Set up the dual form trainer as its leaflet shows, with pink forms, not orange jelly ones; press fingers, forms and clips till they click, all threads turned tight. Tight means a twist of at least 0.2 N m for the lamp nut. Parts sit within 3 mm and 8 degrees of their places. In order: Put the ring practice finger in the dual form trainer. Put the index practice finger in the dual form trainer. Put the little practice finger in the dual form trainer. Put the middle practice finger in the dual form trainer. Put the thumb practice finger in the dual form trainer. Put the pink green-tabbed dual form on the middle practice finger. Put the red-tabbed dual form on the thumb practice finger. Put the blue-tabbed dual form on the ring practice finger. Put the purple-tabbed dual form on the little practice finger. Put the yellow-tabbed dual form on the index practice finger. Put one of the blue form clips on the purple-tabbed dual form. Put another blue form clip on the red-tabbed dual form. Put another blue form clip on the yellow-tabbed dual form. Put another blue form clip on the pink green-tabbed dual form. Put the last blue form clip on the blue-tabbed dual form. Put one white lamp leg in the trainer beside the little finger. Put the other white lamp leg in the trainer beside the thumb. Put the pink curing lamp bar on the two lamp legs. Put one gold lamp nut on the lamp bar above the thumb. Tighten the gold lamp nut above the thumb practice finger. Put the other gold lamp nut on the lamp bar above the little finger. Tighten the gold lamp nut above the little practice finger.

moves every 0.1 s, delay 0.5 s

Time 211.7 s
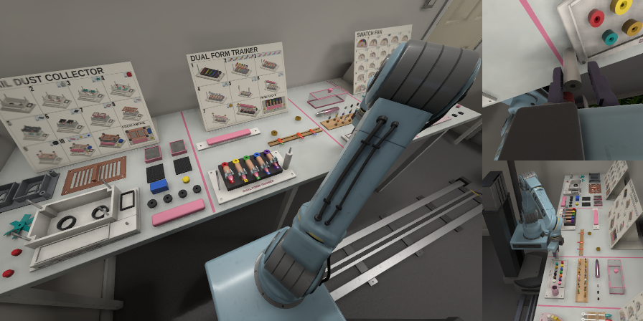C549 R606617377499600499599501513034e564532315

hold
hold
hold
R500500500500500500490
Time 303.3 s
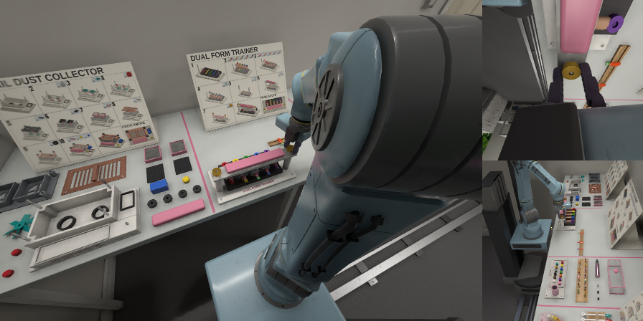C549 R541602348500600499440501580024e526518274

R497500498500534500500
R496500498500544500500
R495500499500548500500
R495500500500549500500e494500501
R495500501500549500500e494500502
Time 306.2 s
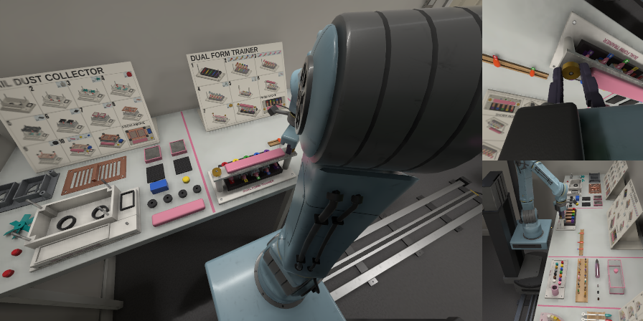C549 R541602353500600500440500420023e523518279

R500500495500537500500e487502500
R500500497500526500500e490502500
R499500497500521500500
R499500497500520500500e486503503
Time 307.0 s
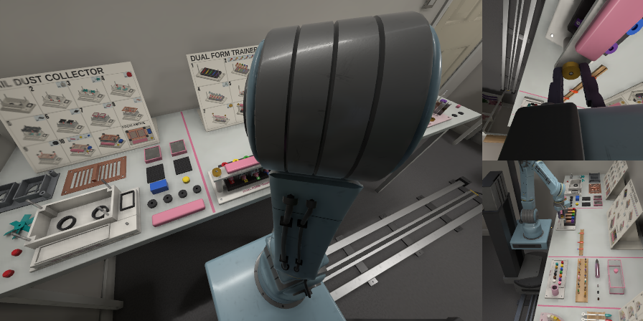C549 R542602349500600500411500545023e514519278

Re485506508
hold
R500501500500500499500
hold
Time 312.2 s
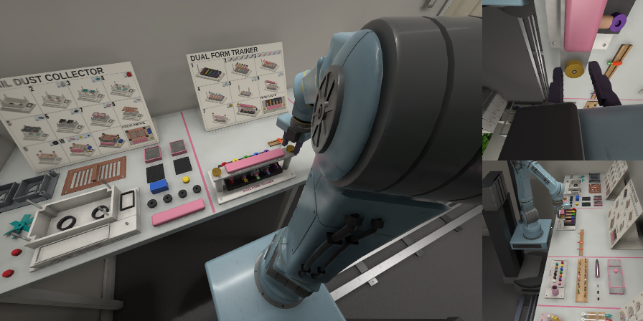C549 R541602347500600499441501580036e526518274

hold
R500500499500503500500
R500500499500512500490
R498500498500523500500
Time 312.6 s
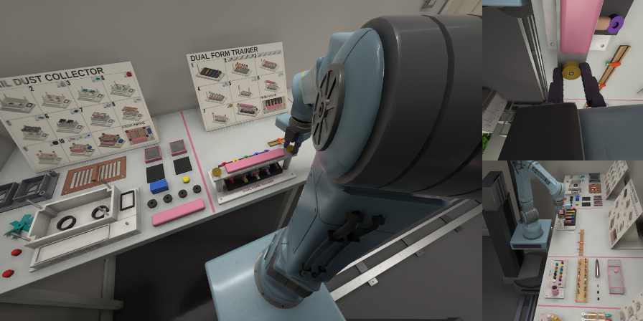C549 R541602348500600499440501580024e526518274

R497500498500536500500
R496500498500545500500e494500500
R495500499500549500500e493500500
R495500500500549500500e495501501
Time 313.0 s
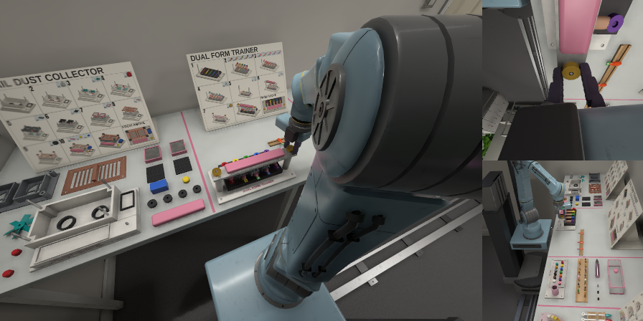C549 R540602348500600499442501581024e526518274

R495500501500549500500
R496500502500549500500
R496500503500549500500
R497500504500549500500
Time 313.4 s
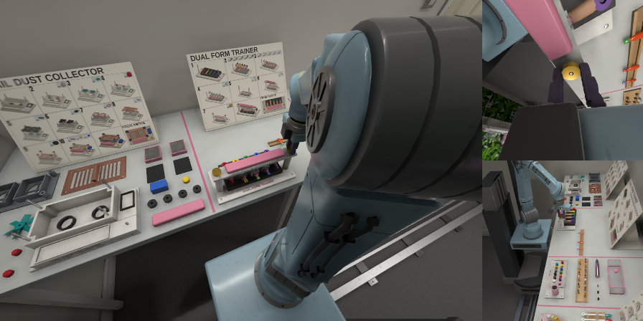C549 R539602347500600499496501600023e525518274

R498500505500549500500
R499500505500549500500
R499500505500548500500
R500500505500549500500
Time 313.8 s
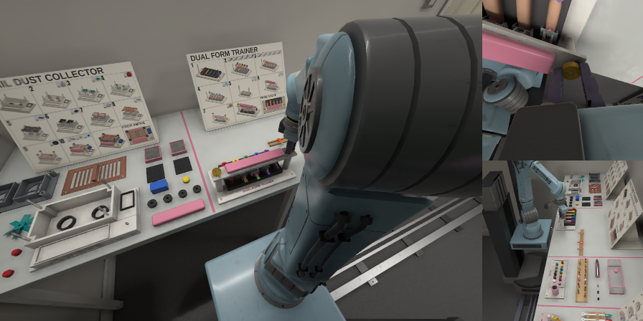C549 R537602348499600499565502576023e523518274

R502501505500549500500
R503501505500548500500
R504501505500548500500
R504501504500549500500
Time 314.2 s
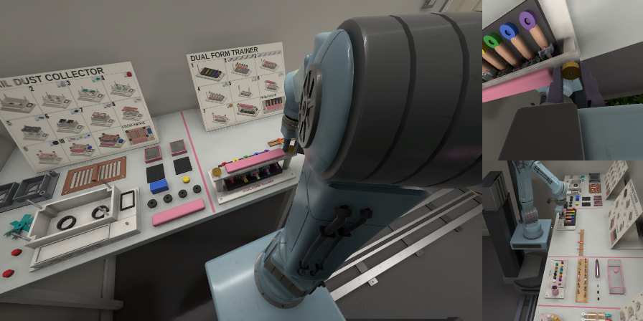C549 R536602350499600499599502513023e524518276

R505501503500550500500e498500504
R506501502500550500500
R506501501500550500500
R506501500500550500500
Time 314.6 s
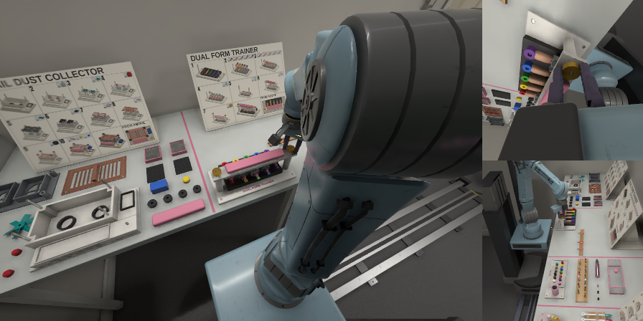C549 R536602352499600500582501443023e525518278

R506501499500552500500
R506501498500553500500
R506501497500553500500
R505501496500553500500
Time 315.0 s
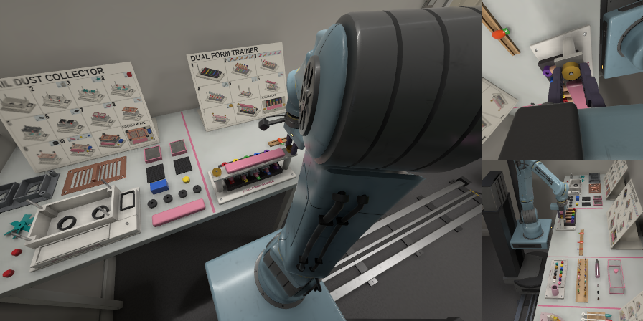C549 R538602353499600500521501402023e524518279

R504501495500553500500e490501499
R503500494500553500500e487501499
R502500494500553500500e487502499
R501500494500554500500e485502499
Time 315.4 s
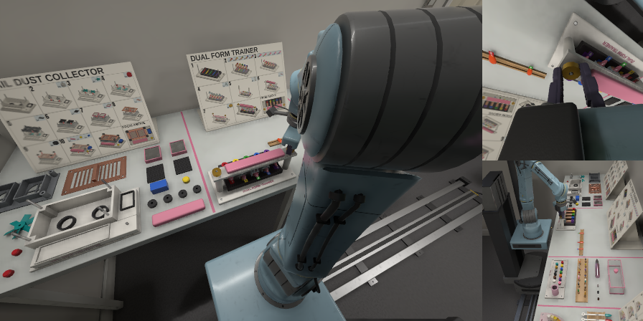C549 R540602353499600500454500411023e524518279

R500500494500548500500
R500500496500534500500
R500500497500522500500
R500500498500519500500
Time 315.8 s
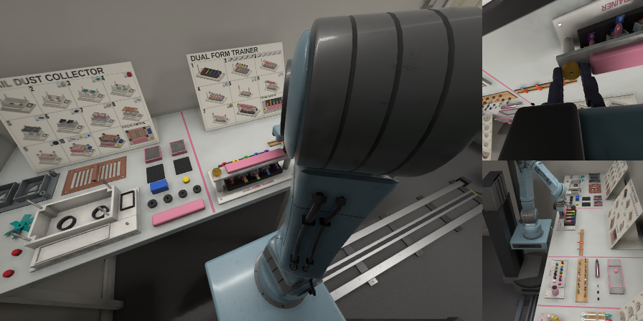C549 R542602351500600500402500482023e520518279

R499500498500518500500
R499501498500518500500e478505506
R499501498500519500500e463510512
R499501498500521500500e455514518
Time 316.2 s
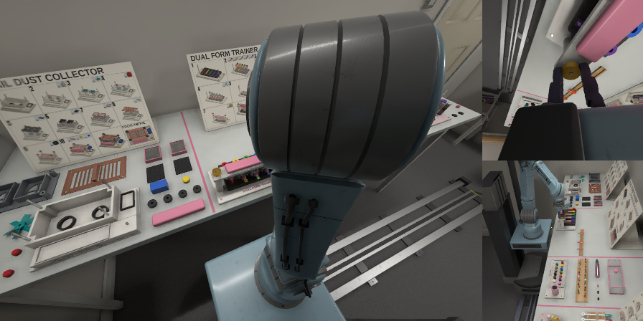C549 R542602349500600500409500542023e515519279

R499501498499519500500e460514518
R500502499499511500500
hold
hold
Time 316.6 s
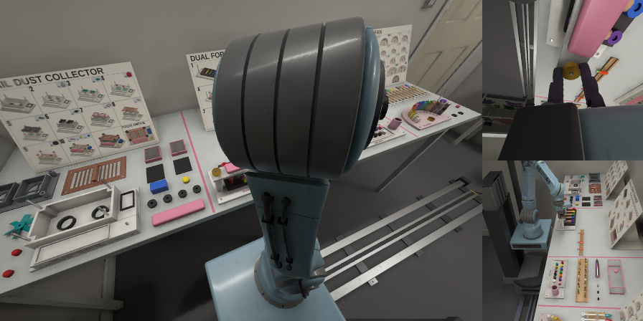C549 R541602348500600500425500566023e509520280

R501502500500500499510
R501502500500500499508
R500501500
hold
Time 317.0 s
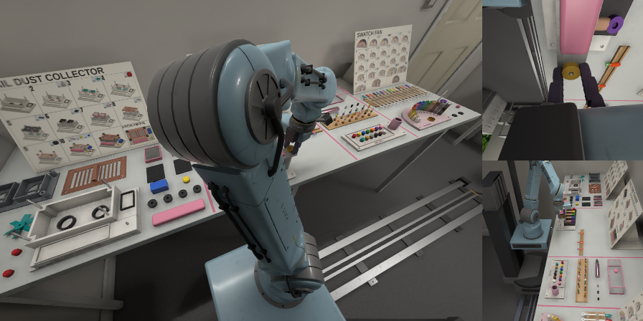C549 R541602348499600500441500581023e495525286

R500497500500495500500e499500500
R502493500500486500500e498500500
R503490501500474500504e506497496
R505492502499459500500e525490489
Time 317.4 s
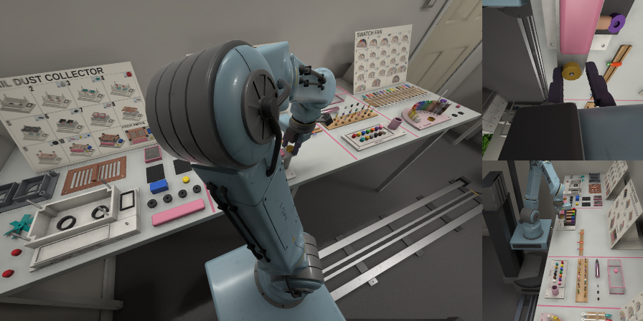C549 R541602348500600500441500581032e494525286

R506495504499449500500
R504498506500446500500
R502500508500444500500
R500500508500445500500
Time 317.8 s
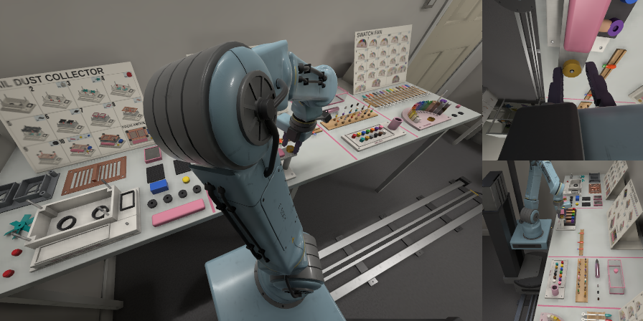C549 R541600348500600500430500571032e494525286

R498500508500445501500e523497499
R495500507500444501500e517498501
R495500506500445500500e514498501
R494500504500446500500e511499500
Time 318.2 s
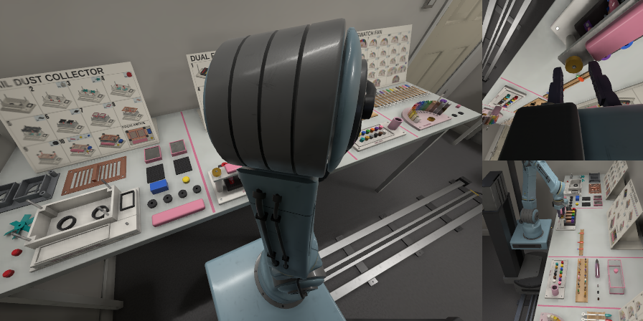C549 R543599350500600500400500502036e508521281

R493500503500447500500e508500500
R492500502500447500500e504500499
R492500501500447500500e502500499
R493500499500449500500
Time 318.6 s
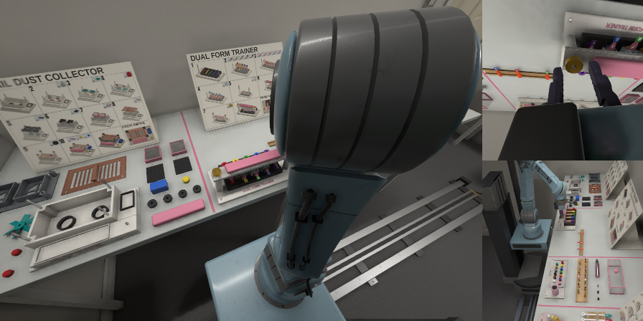C549 R542599353500600500432500427036e519519280

R493500497500449500500
R494500496500450500500
R495500495500451500500
R496500494500452500500
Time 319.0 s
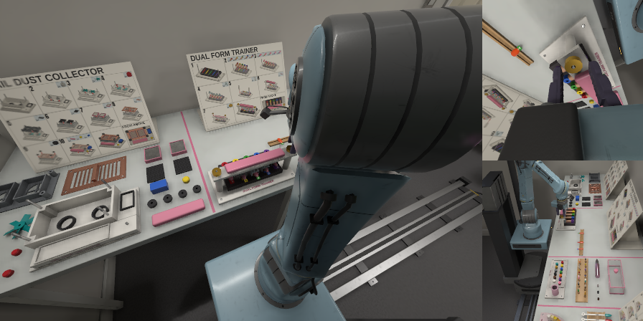C549 R539599354499600501496501400036e522518279

R496500494500452500500
R498500494500452499500e495500495
R499500493500451499500e494500494
R501500493500452500500e497500494
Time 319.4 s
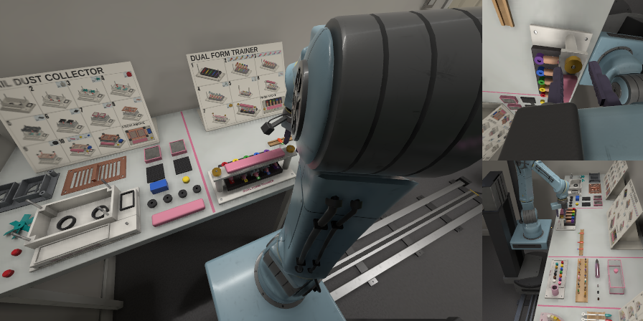C549 R536599353498600500574501433036e522518278

R502500493500451501500e499500494
R503500493500451500500e500500494
R504500494500452500500e501500495
R505500495500452500500e501500496
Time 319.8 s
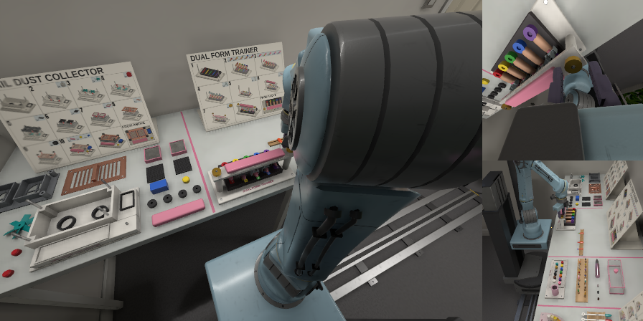C549 R535599350499600499600501499036e521518276

R506500497500452500500e502500497
R506500498500451500500
R507500499500451500500
R507500500500451500500
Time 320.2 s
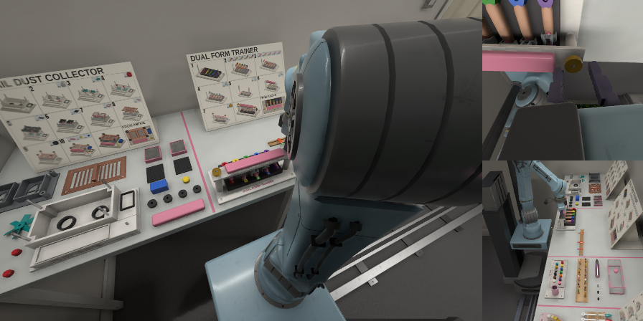C549 R536599347499600499574502567036e521518273

R507500501500453500500
R506501501500460500500
R504503501500470500500
R502507501500484500500
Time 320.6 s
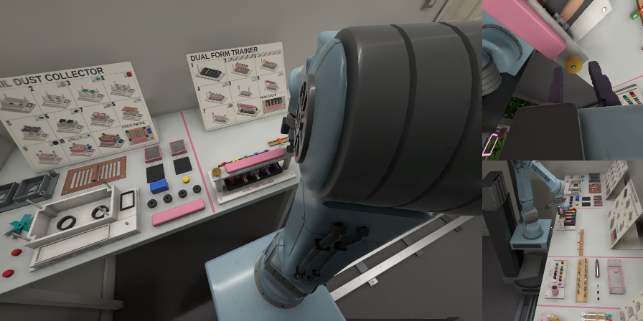C549 R538599346499600498510502599036e522518272

R501509501500494500500
R499507502
R498504502500500500482
R498501502
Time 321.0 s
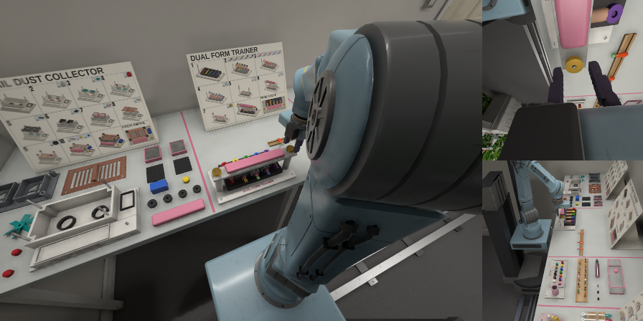C549 R541599346500600499448501586036e524518272

hold
hold
R501500499
hold
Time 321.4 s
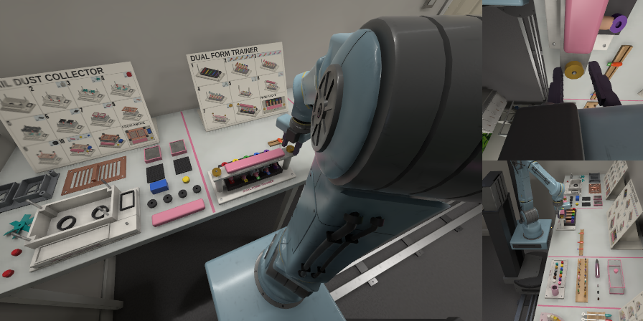C549 R541602347500600499440501580036e526518274

R501500499500501500500
R500500499500509500490
R499500498500519500500
R498500498500532500500
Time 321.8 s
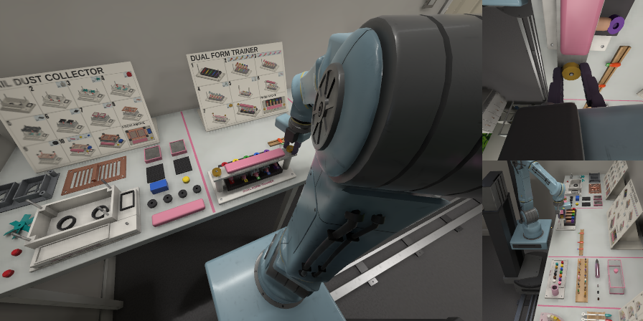C549 R541603348500600499440501580024e526518274

R496500498500544500500
R496500499500548500500e494500500
R495500500500549500500e493500501
R496500501500549500500
R496500502500548500500
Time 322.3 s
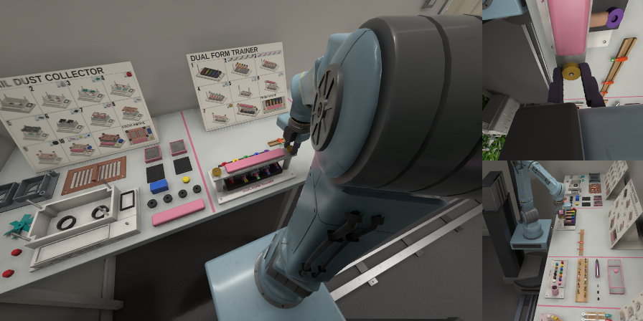C549 R540603347500600499457501590024e526518274

R496500503500548500500
R497500503500548500500
R498500504500548500500
R498500504500548500500
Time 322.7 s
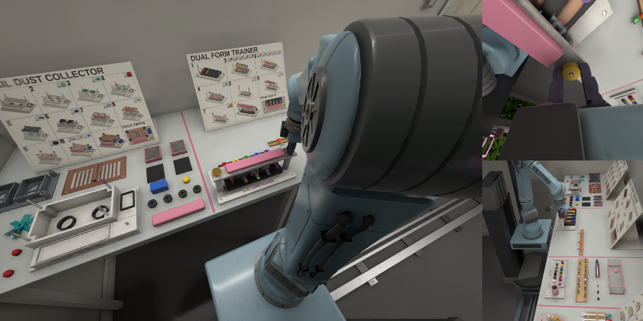C549 R538603347499600498527502596023e524518274

R499500505500547500500
R500500505500548500500
R501500505500548500500
R502500505500548500500
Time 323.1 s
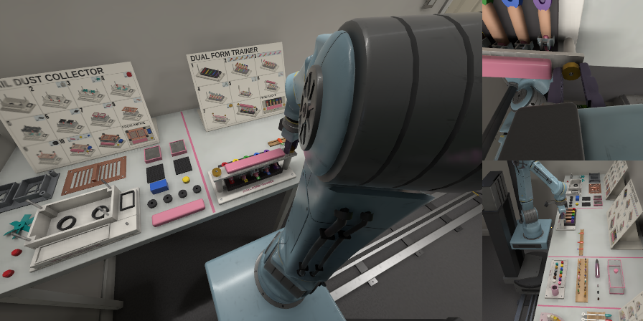C549 R536603349499600499584502554023e524518275

R503500504500548500500
R504500504500549499500
R504500503500549499500e498500504
R505500502500549500500e498501503
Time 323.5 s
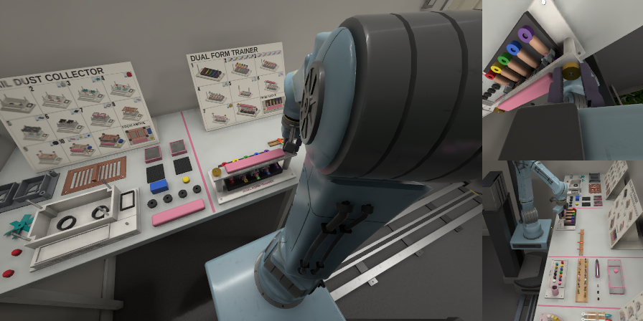C549 R536603351498600499599502485023e524518277

R506500502500550500500e500501503
R506500501500550500500
R506500500500551500500
R506500499500551500500
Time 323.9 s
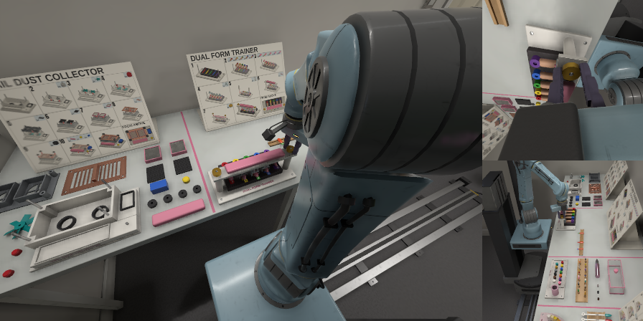C549 R537603353499600500563501423023e525518278

R505500498500551500500
R505500497500552500500
R504500496500552500500
R503500495500552500500e490501499
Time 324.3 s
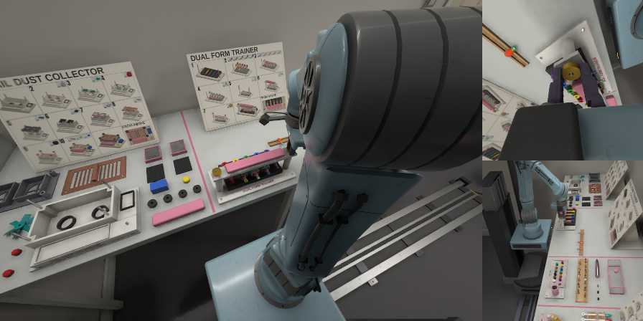C549 R539603353499600500492500400023e525518279

R502500495500553500500e487501499
R502500495500551500500
R501500496500539500500
R500500497500526500500
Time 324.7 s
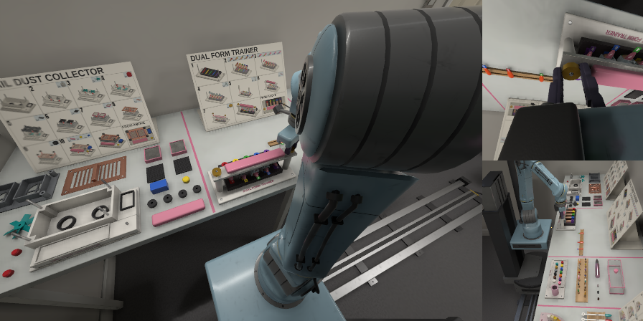C549 R541603352500600500424500435023e524518279

R501500498500513500500
R501500499500505500500
hold
hold
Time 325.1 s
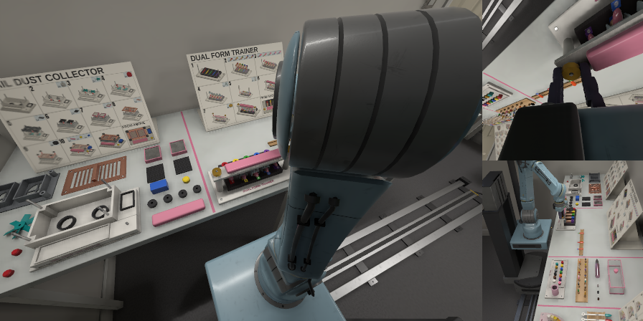C549 R542602350500600500400500505023e519518279

R500500499500511500500
R500500498500520500500
R500500498500523499500e487502502
R500500498500523499500e480503504
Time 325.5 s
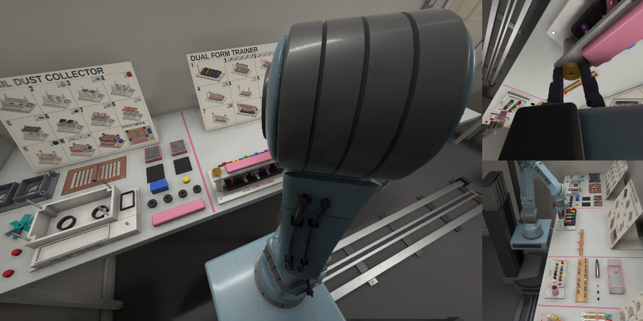C549 R542602349500600500402500521024e517519278

R500500498500515500500
hold
hold
R500500500500502500510
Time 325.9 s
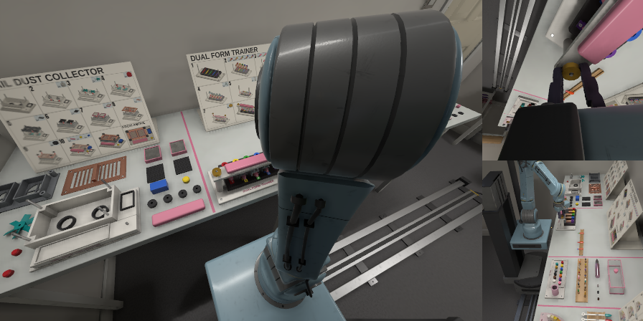C549 R542602349499600500407500538024e516519278

R500500500500502500507
hold
hold
R500499500
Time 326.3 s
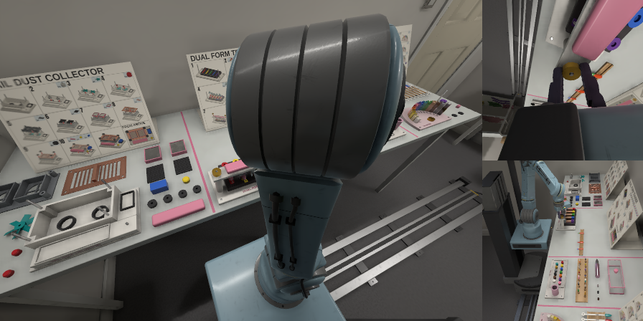C549 R541603348500600500415500552024e511520279

R501495499e492502500
R502488498e485504499
R502476497e477506499
R502466497e473507499
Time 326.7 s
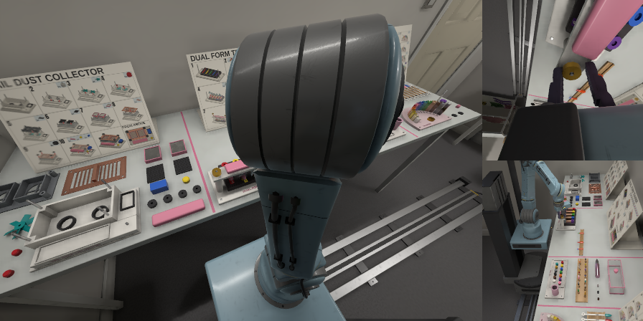C549 R541603348500600500416500554031e511520279

R501461496e480506497
R502462496e491503495
R502470496
R501482498
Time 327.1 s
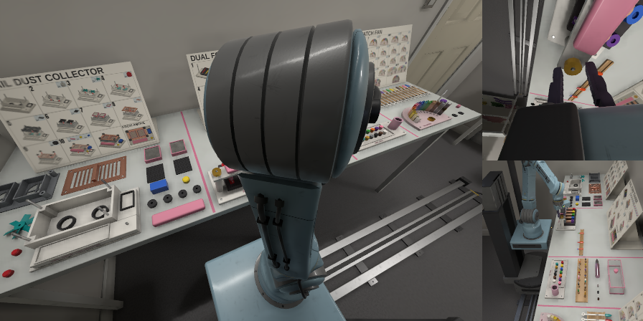C549 R542599348499600500416500554031e508520279

R500492499
hold
hold
hold
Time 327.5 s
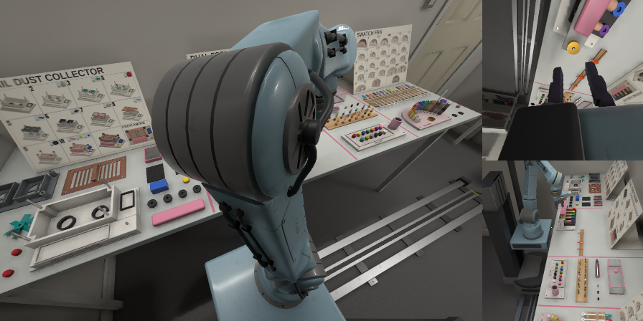C549 R543582346500600500416500554031e499523278

hold
hold
hold
hold
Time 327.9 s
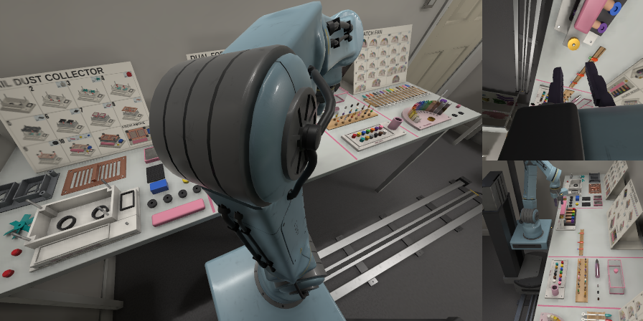C549 R543579346500600500416500554031e499523277

hold
hold
hold
hold
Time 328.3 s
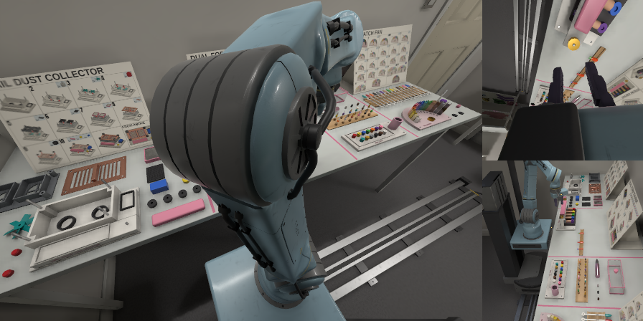C549 R543579346500600500416500554031e499523277

hold
hold
hold
hold
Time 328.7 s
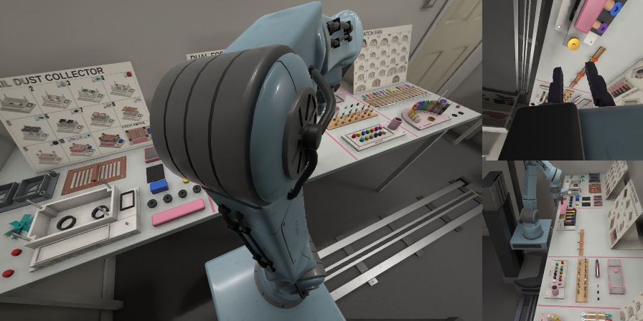C549 R543579346500600500416500554031e499523277

done
